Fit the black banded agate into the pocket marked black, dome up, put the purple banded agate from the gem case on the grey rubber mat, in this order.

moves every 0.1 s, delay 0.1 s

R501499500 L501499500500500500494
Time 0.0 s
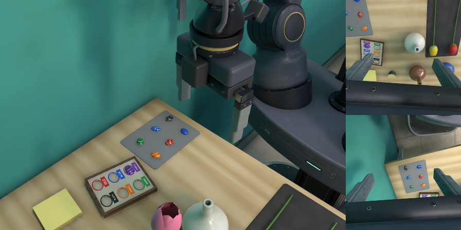C543 R517599424500600500561500421110e577527473 L517594342500600500561500421110e595526337

R504497503 L500503505500503500500
R508494508 L498509513500507500480
R514490515 L496516524500513500500
R519486521 L494523534500519500472
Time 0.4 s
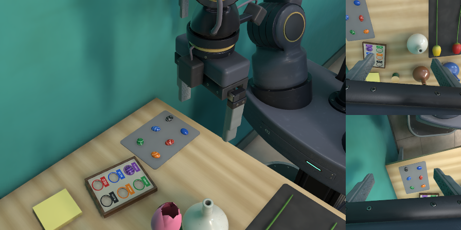C543 R519597427500600500561500421110e579528474 L516597346500600500556500417097e594527338

R519486520 L492529541500523501500
R515489515 L491530543500524501485
R509493509 L490531543500524500500
L490530543500524500485
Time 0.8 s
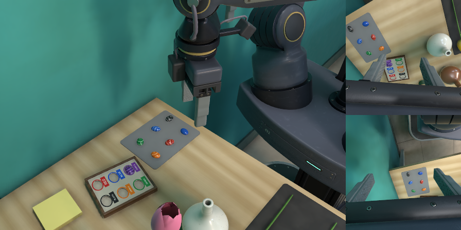C543 R526592434500600500561500421110e590533479 L512609363500600500525500403062e586530342

L490531544501525501500
L491531543501525501486
L491531543500524500500
L490531544500524500500
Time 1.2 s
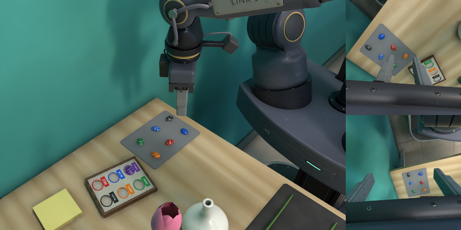C543 R526592435500600500561500421110e590533479 L507623382500600500488500401034e575536349

L491530543500524501500
L491531542501524501500
L492535539501524501500
L493537532500523500500
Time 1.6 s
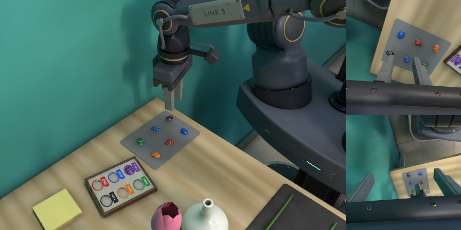C543 R526592435500600500561500421110e590533479 L503637401500600500453500412034e564547359

L495532524500517500500
L497525515
L499514508
hold
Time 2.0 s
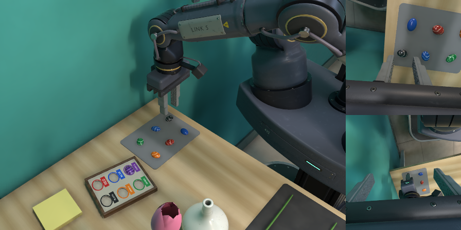C543 R526592435500600500561500421110e590533479 L500650410501600500437500422034e557558367

L501500500500500501500
L501499499
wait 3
R502499499 L502499499
hold
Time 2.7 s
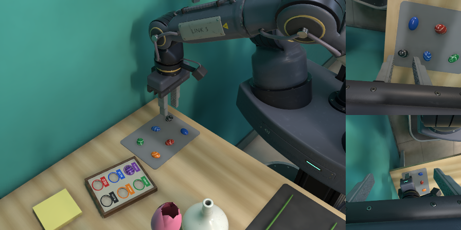C543 R526592435500600500561500421110e590533479 L500651410500600500437500422034e557559367

R502499500 L501499499
hold
hold
L501510500500502500500
L500520500500503500500
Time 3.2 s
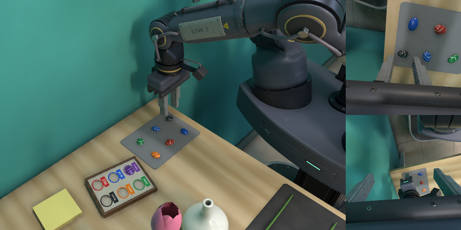C543 R526592435500600500561500421110e591533479 L500651410500600500437500422034e557558367

L500520500
L500513499
L501505499
hold
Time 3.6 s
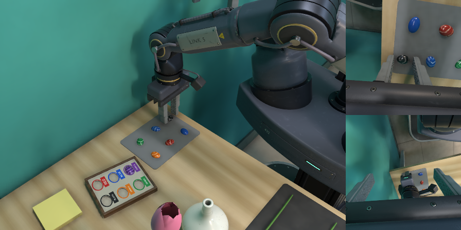C543 R526592435500600500561500421110e591533479 L500658410500600500435500424034e555562368

hold
L501499500500500500497
L501499500500500500496
hold
hold
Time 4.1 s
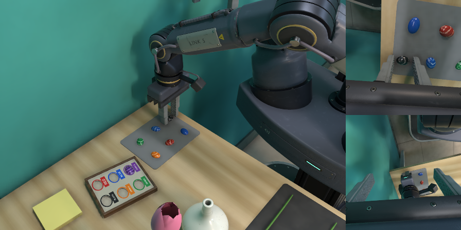C543 R526592435500600500561500421110e591533479 L500659410500600500435500424030e555562368

L501499500500500500497
hold
L501500500500500500497
hold
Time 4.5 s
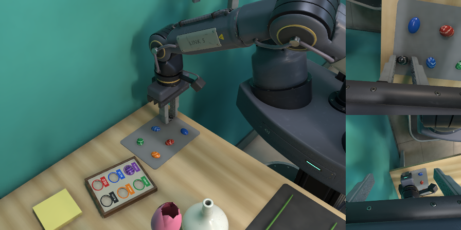C543 R526592435500600500561500421110e591533479 L500658410500600500435500424024e555562368

L501500500500500500497
hold
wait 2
L499490497500503501500
L497480491500507501500
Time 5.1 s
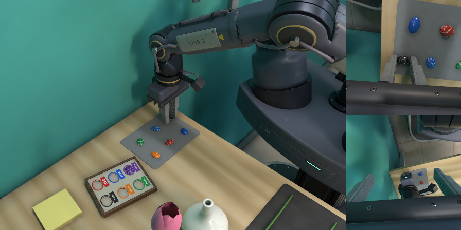C543 R526592435500600500561500421110e591533479 L500658410501600500435500424024e555563368

L491480479500517500500
L485486468499527500500
L481492460499533500500
L481497460499533500500
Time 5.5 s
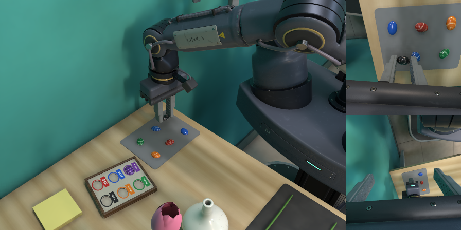C543 R526592435500600500561500421110e591533479 L496652402500600499418499442024e555560361

L481499459499534500500
L480499459499534500500
L481499460499533500500
L481500460499533501500
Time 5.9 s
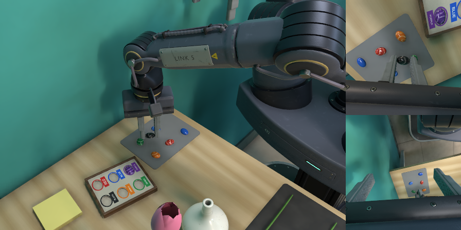C543 R526592435500600500561500421110e591533479 L488651384499600498401499489024e553565350

L480500459499534501500
L480499459498534501500
L480499459498534501500
L481500459499534500500
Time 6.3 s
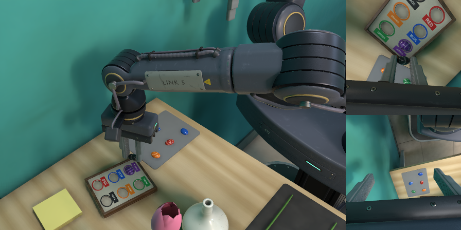C543 R526592435500600500561500421110e591533479 L479651367498600497407499537024e551571342

L481500460499534500500
L481502461499532501500
L486506470499524501500
L490509478499515501500
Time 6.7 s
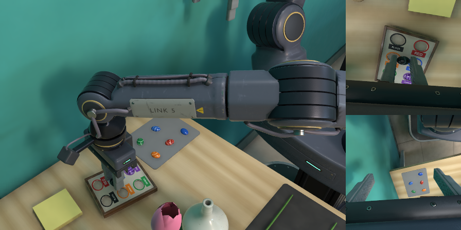C543 R526592435500600500561500421110e591533479 L470651350496600498435499576024e549580338

L495506489
hold
hold
hold
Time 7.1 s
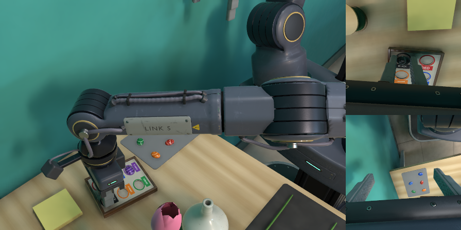C543 R526592435500600500561500421110e591533479 L468654344495600498446500584024e548585337

hold
hold
hold
L501499501
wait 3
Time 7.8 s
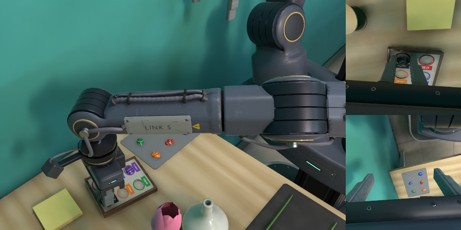C543 R526592435500600500561500421110e591533479 L468654344495600497446500584024e548585338

L501502500500499500500
L502505499500498500500
L502506499
L501503499
L501501500
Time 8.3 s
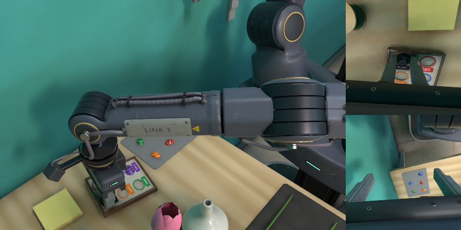C543 R526592435500600500561500421110e591533479 L468656344495600497444500583024e548586337

hold
L501500500500500500497
hold
hold
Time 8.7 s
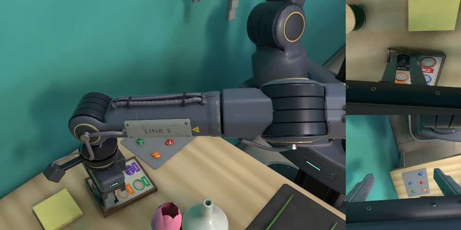C543 R526592435500600500561500421110e591533479 L468656344496600497444500583022e548586338

hold
L502501500
hold
L502501500500500500497
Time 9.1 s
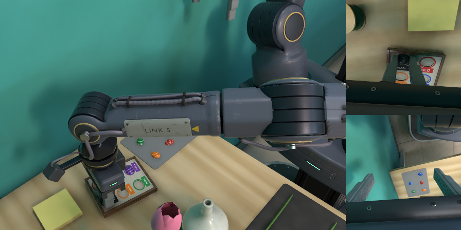C543 R526592435500600500561500421110e591533479 L468656344495600497444500583020e548586338

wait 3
L501499500
hold
L501499500500500500497
hold
hold
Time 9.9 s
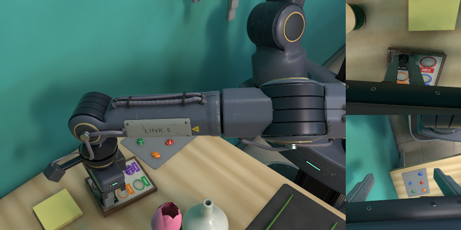C543 R526592435500600500561500421110e591533479 L468656344496600497444500583017e548586338

hold
L501499499
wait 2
L501500500
hold
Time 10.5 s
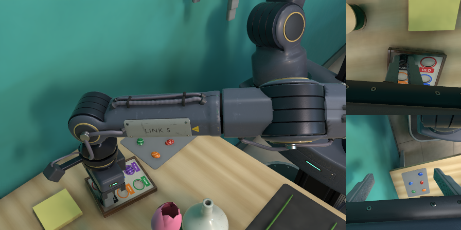C543 R526592435500600500561500421110e591533479 L468656344496600497444500583014e548586338

hold
L501500500500500500515
hold
hold
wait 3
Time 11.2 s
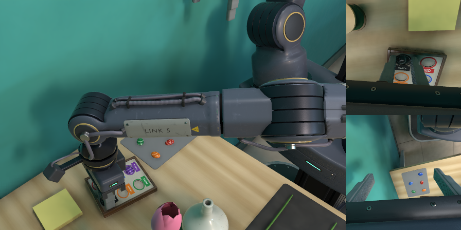C543 R526592435500600500561500421110e591533479 L468656344496600497444500583029e547586338

hold
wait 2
L502491500498500502500
L503484503495499504500
L508484509489499508500
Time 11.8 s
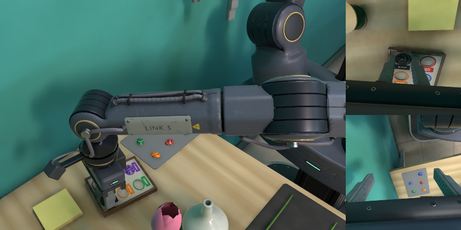C543 R526592435500600500561500421110e591533479 L468654344494600495444501583029e548585337

L513490516484499511500
L518493521481498514500
L520497524480498515500
L519501522482498513500
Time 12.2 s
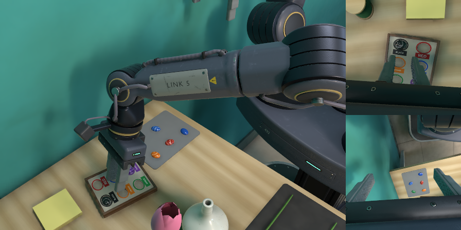C543 R526592435500600500561500421110e591533479 L473650351478593471441511580029e553567340

L515504516487499510500
L509504508492499506500
L504502504
hold
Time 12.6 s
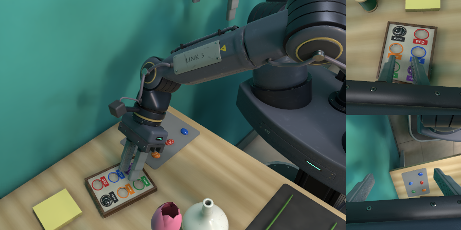C543 R526592435500600500561500421110e591533479 L478652357467583455438517577029e555559353

L501500500500500500500
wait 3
L501502499
L501504499
L501505499
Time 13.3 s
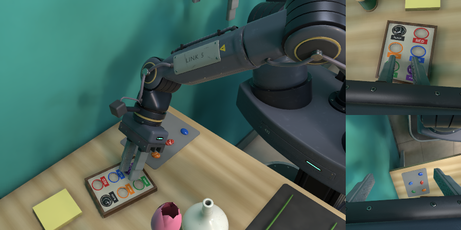C543 R526592435500600500561500421110e591533479 L478653357467583455438517577029e555560354

L501504500
L502503501
L503501502500499500500
L507501505500493500500
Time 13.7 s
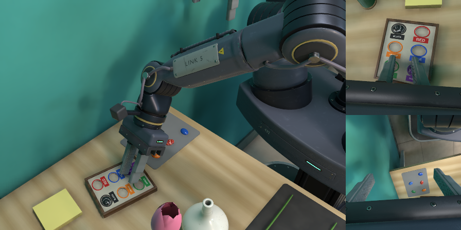C543 R526592435500600500561500421110e591533479 L478654357467583455438517577029e555561355

L511501507500487500500
L513501505500484500500
L514501501500484500500
L512501500500490499500
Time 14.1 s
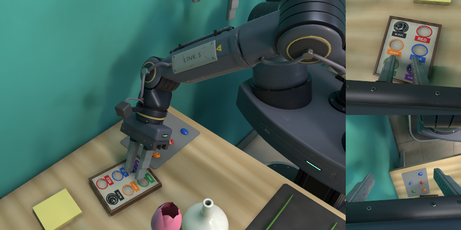C543 R526592435500600500561500421110e591533479 L481655359474583450427517566029e554562358

L508501501500496499500
L505501501
hold
hold
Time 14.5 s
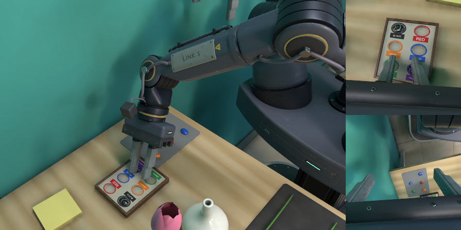C543 R526592435500600500561500421110e591533479 L484655359479582448421517558029e554562360

L502499500
L501498500
L500498500
L500499499
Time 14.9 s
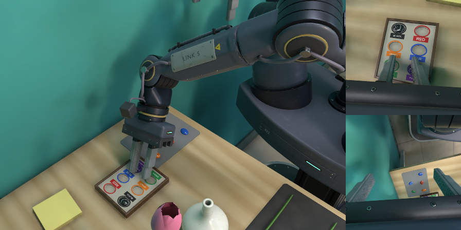C543 R526592435500600500561500421110e591533479 L484654359479583448421517559029e554562360

L500501499
L501502500
hold
L502502501
L503502502
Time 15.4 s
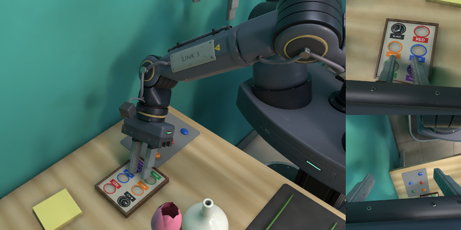C543 R526592435500600500561500421110e591533479 L484654359479583448421517559028e554563360

hold
L503501501
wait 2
L503500501
L502499501
L502498501
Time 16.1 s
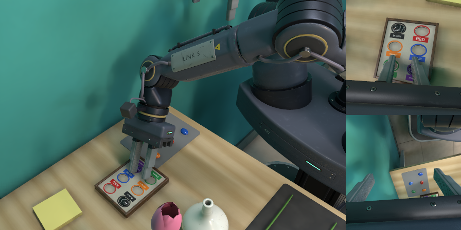C543 R526592435500600500561500421110e591533479 L484655359479582447421517559029e554562360

L502498501
L503497502501500500500
hold
L503498502
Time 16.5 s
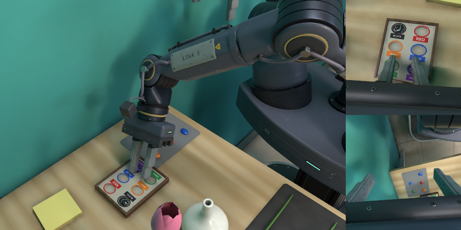C543 R526592435500600500561500421110e591533479 L484654359479583448421517559029e554562360

hold
L503499502
L504498503
L504497503
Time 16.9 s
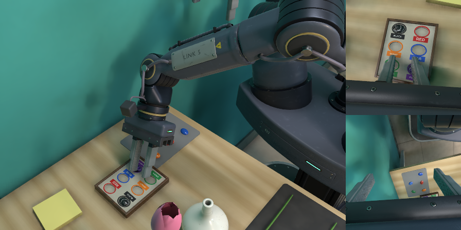C543 R526592435500600500561500421110e591533479 L484654359479583448421517558029e554562360

L504497503
hold
hold
hold
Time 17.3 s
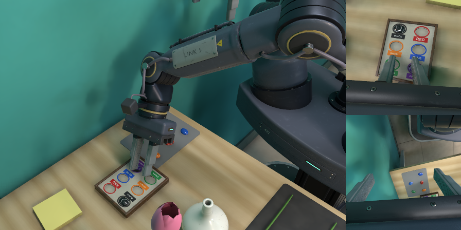C543 R526592435500600500561500421110e591533479 L484652360479583448420516558029e555561360

L503500502
L504499503
L505498504
L505498504
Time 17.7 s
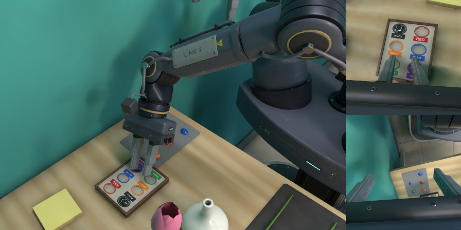C543 R526592435500600500561500421110e591533479 L484652360479583448420516558029e555561360

L505499503
L505499503
hold
L504500502
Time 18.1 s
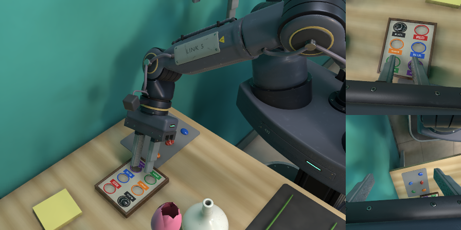C543 R526592435500600500561500421110e591533479 L485651361479583448421516559029e556559360

hold
hold
hold
L502500499
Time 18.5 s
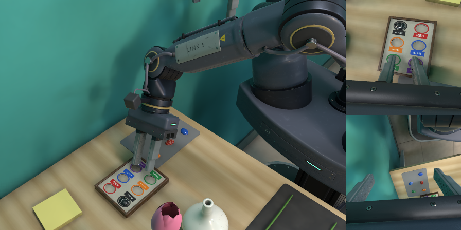C543 R526592435500600500561500421110e591533479 L486651362479583448421516559029e556559360

L502499499
L502498499
L501497500501500499500
L499496503506501497500
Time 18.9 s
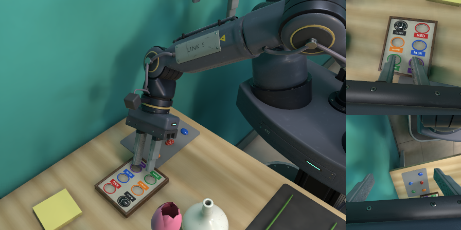C543 R526592435500600500561500421110e591533479 L486651362479583448421517559029e556559360

L497496505512501495500
L496498507520502492500
L495501509527503489500
L495503508530503487500
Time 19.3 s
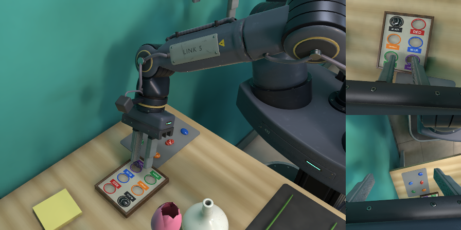C543 R526592435500600500561500421110e591533479 L485650364485592464423512563029e555560352

L496503508527503488500
L498501505517502493500
hold
hold
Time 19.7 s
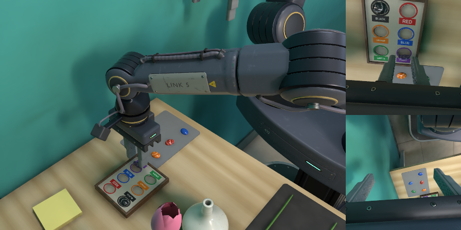C543 R526592435500600500561500421110e591533479 L483651367500600499427500568029e553569339

hold
hold
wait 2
L501500499
hold
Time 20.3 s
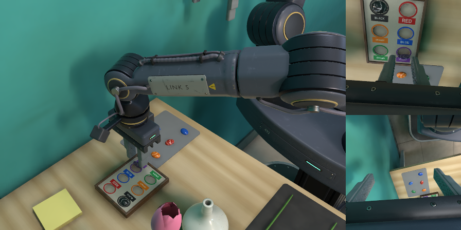C543 R526592435500600500561500421110e591533479 L483651367500600500427500568029e553569339

hold
hold
L501506500
L502512500
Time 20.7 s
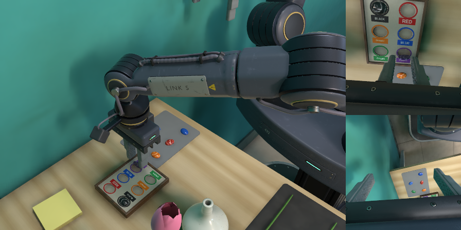C543 R526592435500600500561500421110e591533479 L483651367500600500427500568029e553569339

L502512500
L501506500
L501502500
hold
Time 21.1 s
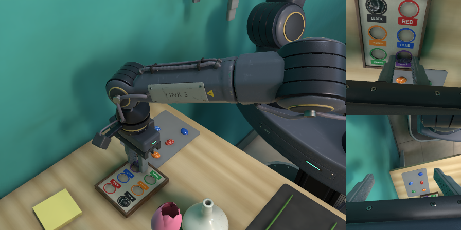C543 R526592435500600500561500421110e591533479 L483656367500600500427500568029e552571339

L501500500500500500493
hold
L501499500
hold
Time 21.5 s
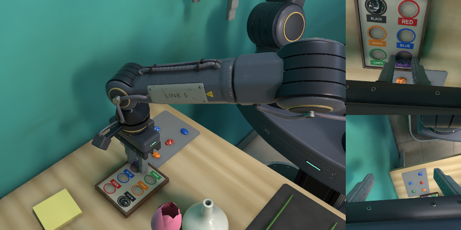C543 R526592435500600500561500421110e591533479 L483656367500600500427500568024e552571339

hold
hold
L502494500500500500497
L503489503501500500500
L508486515503500498500
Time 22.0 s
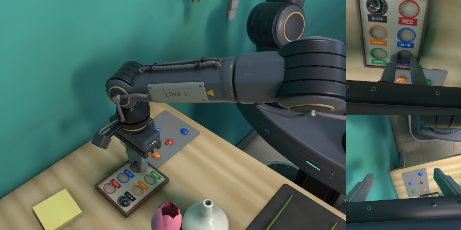C543 R526592435500600500561500421110e591533479 L483654367500600500427500568024e552571339

L514487527505500496500
L519491538506500494500
L521496542508500492500e496506508
L521499543509500491500
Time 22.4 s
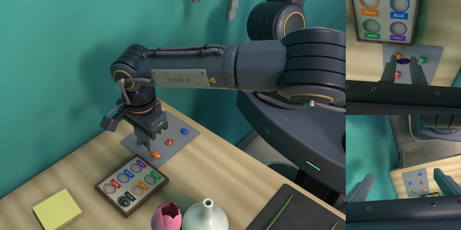C543 R526592435500600500561500421110e591533479 L489650380507600508427500568024e552568341

L521500543509500492500
L521500543509501492500
L521501542509501492500
L518509534506500494500
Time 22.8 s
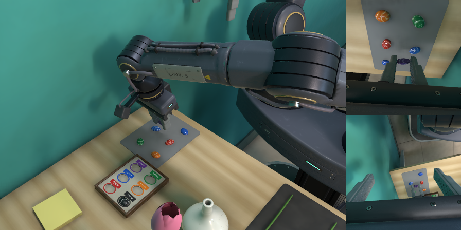C543 R526592435500600500561500421110e591533479 L497650399519596521427500568024e550572345

L513516526503500497500
L508516514
L503510504501500500500
L500505498
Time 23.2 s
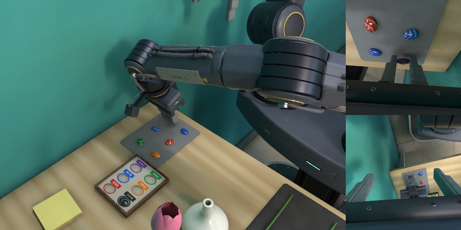C543 R526592435500600500561500421110e591533479 L501656408523594525427500568024e548576350

L499503497
L498501498
L498502498
hold
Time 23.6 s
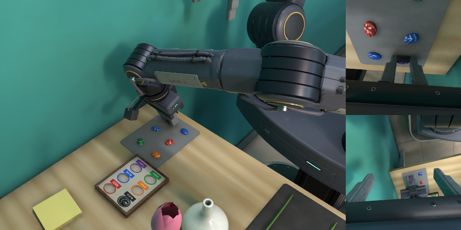C543 R526592435500600500561500421110e591533479 L501658407523594525427500568024e548578349

hold
hold
L501500499500500501510
hold
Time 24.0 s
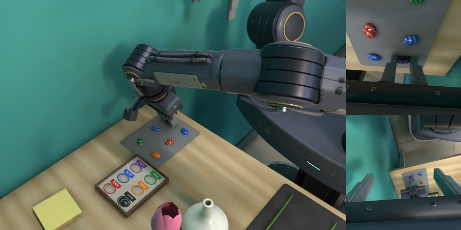C543 R526592435500600500561500421110e591533479 L500658407523594525427500568023e548578349

hold
hold
hold
hold
